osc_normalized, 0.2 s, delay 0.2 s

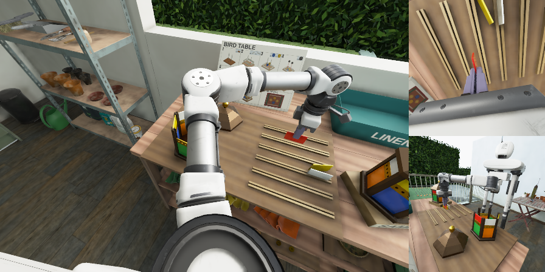R 710 -255 121, 1 0 -100, -97 25 -1, 2. Base. Camera 247 14 577, 65 12 -75, 18 -98 0

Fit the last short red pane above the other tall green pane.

[-0.057, 0.227, 0.158, -0.006, 0.007, -0.014, 1.00, 0.000, 0.000, 0.000]
